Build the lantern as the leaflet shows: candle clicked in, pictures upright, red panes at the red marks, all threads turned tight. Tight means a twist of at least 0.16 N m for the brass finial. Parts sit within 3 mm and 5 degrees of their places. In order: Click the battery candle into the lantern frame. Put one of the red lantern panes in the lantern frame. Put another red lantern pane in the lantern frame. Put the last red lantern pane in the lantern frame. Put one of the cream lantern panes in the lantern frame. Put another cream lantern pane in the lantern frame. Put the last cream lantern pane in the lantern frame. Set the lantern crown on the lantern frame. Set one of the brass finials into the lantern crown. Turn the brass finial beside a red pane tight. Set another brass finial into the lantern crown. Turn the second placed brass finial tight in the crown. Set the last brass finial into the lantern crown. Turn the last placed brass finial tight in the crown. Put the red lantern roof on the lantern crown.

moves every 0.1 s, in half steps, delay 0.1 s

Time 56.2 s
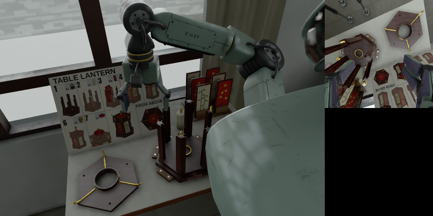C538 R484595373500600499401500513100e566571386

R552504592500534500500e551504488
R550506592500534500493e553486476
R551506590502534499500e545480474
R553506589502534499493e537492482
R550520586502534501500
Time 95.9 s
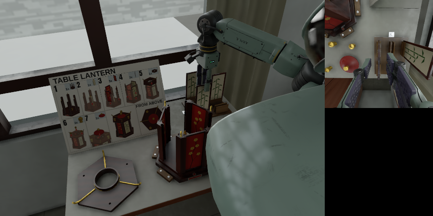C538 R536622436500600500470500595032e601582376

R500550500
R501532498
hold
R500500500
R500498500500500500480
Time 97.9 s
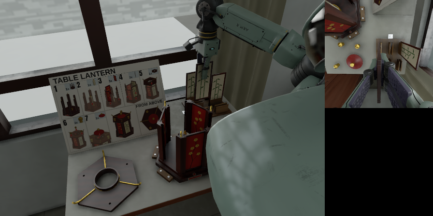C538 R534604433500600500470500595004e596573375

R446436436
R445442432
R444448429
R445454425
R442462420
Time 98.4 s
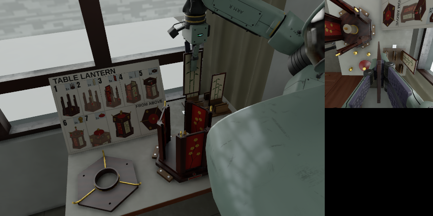C538 R520587416500600501470499595004e590563372

R446472422
R458488436
R470498452
R485502475
hold
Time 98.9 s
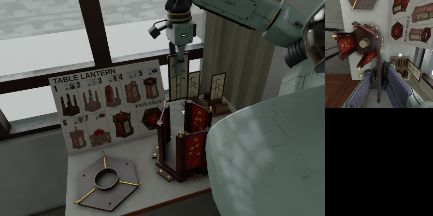C538 R508581398500600500470500595004e586556370

R500500500500502500500
hold
hold
R501512502
R501524502
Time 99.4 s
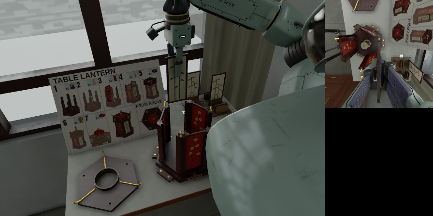C538 R507582397500600500471500596004e585556370

R502538501
R500550500
R500574500
R499592502498500501500
R499604502e523538513
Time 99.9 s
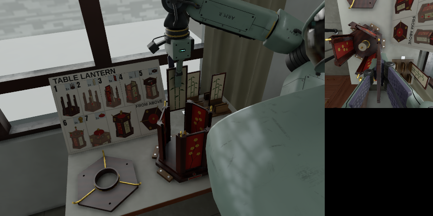C538 R507594397500600501471500596004e589561372

R500604500
R500600500
R500592500
R500568500
R500544500
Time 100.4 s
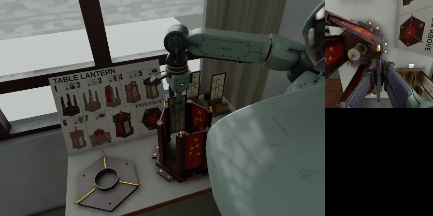C538 R507621397500600499471501596004e594571376

R500522500
hold
hold
R502504501500500500516
hold
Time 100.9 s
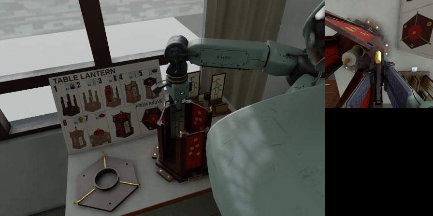C538 R507626397500600500471500596004e594574377

hold
hold
hold
hold
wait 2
R500466500
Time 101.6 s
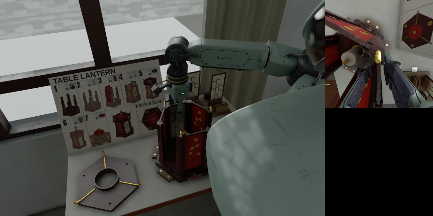C538 R507627397500600500471500596022e595574376

R500432500
R500408500
R503404503
R515408521
R530422540500500500504
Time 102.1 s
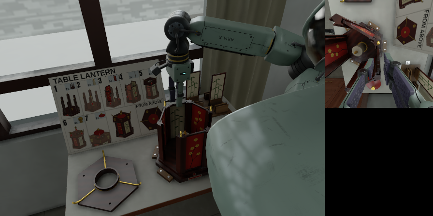C538 R508607398500600500471500596022e593567374

R545448559
R558472573501500498506
R564492581
R565502584
R563510583
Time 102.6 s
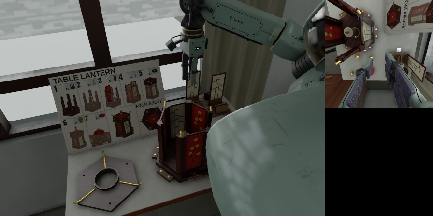C538 R521597415500600500471500596028e594566372

R566518582500500500503
R564524581
R564528579502500499500
R562532579
R562534574502500499504
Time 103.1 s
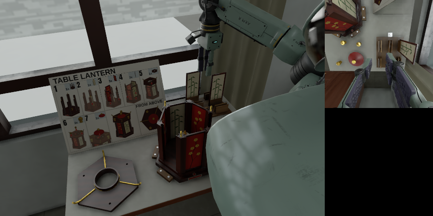C538 R538602436500600499471501596031e596572375

R564538573
R563538571
R551534559
R537526544
R522516525
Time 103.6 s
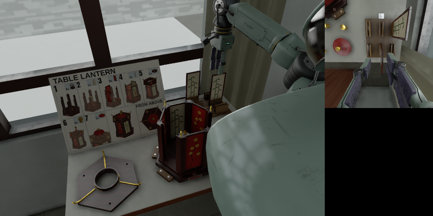C538 R553611454499600499471501596035e594578378

hold
hold
hold
hold
R499528502
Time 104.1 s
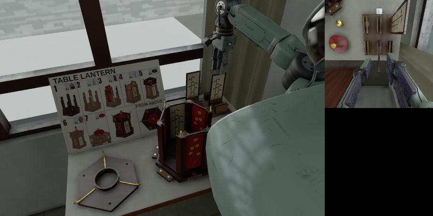C538 R555612456500600500471500596035e594579379

R499556502500502500493
R501568502
R502562501500500500485
R501558498
R500552500
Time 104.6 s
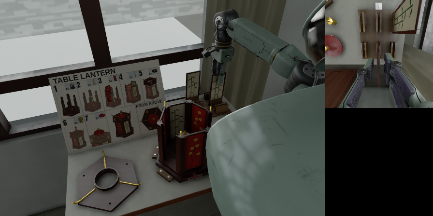C538 R555626456500600500471500596020e597585379

R500532500
hold
hold
R500498500500500500480
hold
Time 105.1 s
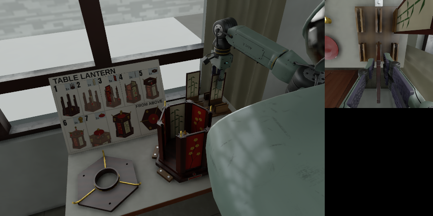C538 R555632456500600500471500596020e599588379

hold
hold
hold
hold
hold
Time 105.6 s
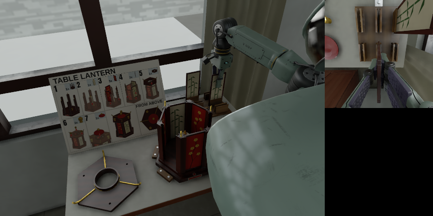C538 R555632456500600500471500596004e599588379

hold
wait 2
R500468500
R500434500
R498408499
R499402496
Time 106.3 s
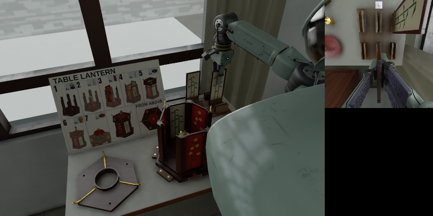C538 R555625456500600500471500596004e598585379

R499396489500492500500
R497398480500482500500
R493400467500474500500
R493412452500472500500
R493430433500470500500
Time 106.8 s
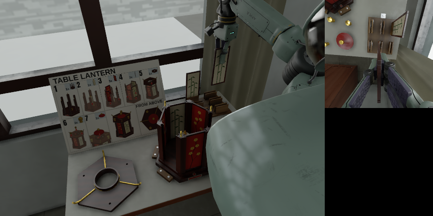C538 R555598452500600500461499592004e592572377

R489448416498468499500
R486470404498470499500
R484486399498470499500
R484492397498468501500e548494456
R485492395496468501500e542494456
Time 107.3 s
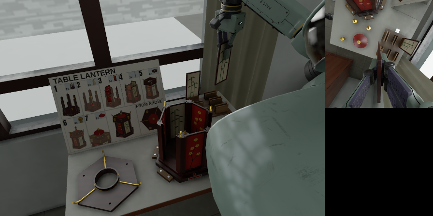C538 R551586429500600502437499577004e602567367

R485492395496470501500e537496461
R483494395498468499500e534498464
R482494397498468501500e529498467
R482494397498470501500e524498469
R479492396496470501500e521498473
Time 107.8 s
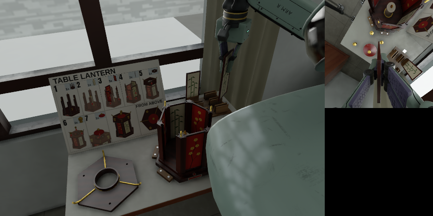C538 R547584402500600502417499555004e612565356

R475492401496470499500e511496483
R461492405498468499500e499494496
R449492418498470501500e486488506
R446496451498476501500
R451502483498484501500
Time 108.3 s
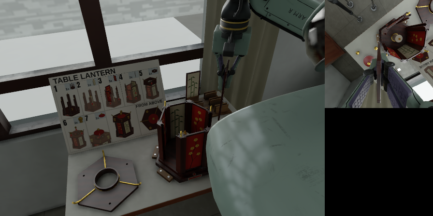C538 R538581377500600502405500530004e613563352

R469504499498492501500
R489502501
hold
hold
R499512502
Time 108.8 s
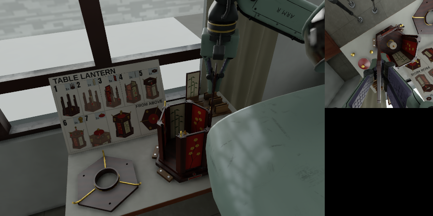C538 R531582374500600500403500523004e609562356

R500524500
R500538500
R500552500
R500574500e520530502
R500592500e524538503
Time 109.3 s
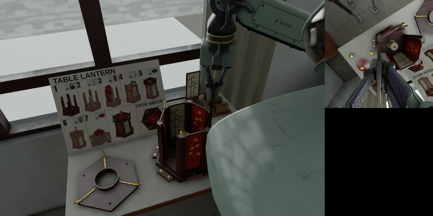C538 R531590375500600500403500523004e611566357

R500604500e524546505
R500604500e521548506
R500600500e519546506
R500586500
R500568500
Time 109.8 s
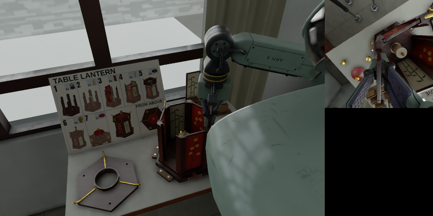C538 R531616375500600500403500523004e617577358

R500544500
R500522500
hold
hold
R500502500500500500516
